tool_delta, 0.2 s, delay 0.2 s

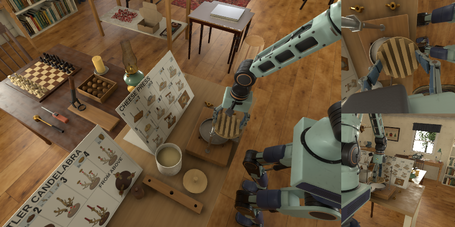R 226 697 460, 0 100 0, 96 0 -29, 99. Base. Camera 833, -3 80 59, 100 3 0

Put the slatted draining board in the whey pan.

R499454529501500515492 B500500500
